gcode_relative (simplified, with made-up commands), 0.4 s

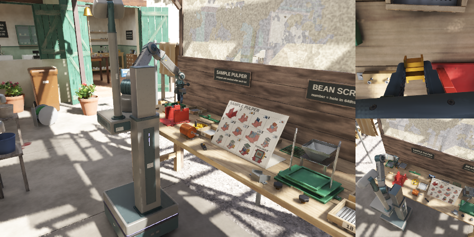R 193 -521 118, 1 -1 -100, -100 -9 -1, 27. Base. Camera -1549 688 652, 79 -54 -31, -56 -83 0

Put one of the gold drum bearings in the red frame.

G91 G1 X-40.7 Y75.7 Z36.0 A0.1 B-0.2 C-2.5 S0.4
